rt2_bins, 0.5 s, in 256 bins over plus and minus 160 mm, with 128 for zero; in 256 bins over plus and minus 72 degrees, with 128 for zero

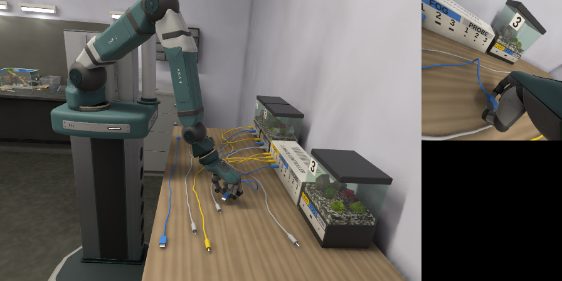R 230 474 14, -10 6 -99, 52 86 0, 2, tips 18 34 106, 18 57 110, 7 44 64. Base. Camera 986 368 491, -93 5 -35, 2 100 8

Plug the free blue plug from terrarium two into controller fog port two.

0 147 122 141 128 128 123 255 128 128 128 128 128 128 128 128 127 128 128 128
